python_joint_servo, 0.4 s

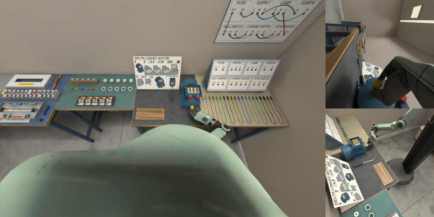R joints 38 23 44 82 -101 -163, 587 -78 85, 74 52 -43, -28 82 50, 10, tips 23 36 148, 21 77 149, 8 54 76, -14 52 68. Torso joints 752. Base. Camera 89 19 914, 46 15 -88, 31 -95 0
arm.servo_j([0.663, 0.399, 0.761, 1.435, -1.764, -2.847])
arm.gripper.move(0.010)
arm.move_thumb(0.023, 0.036, 0.148)
arm.move_index(0.021, 0.077, 0.149)
arm.move_middle(0.008, 0.054, 0.076)
arm.move_ring(-0.014, 0.052, 0.068)
torso.move(0.752)
base.move(0.000, 0.000, 0.000)

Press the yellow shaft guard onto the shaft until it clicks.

arm.servo_j([0.670, 0.388, 0.778, 1.437, -1.768, -2.846])
arm.gripper.move(0.000)
arm.move_thumb(0.024, 0.077, 0.129)
arm.move_index(0.029, 0.036, 0.130)
arm.move_middle(0.008, 0.053, 0.077)
arm.move_ring(-0.014, 0.051, 0.068)
base.move(0.000, 0.000, 0.001)
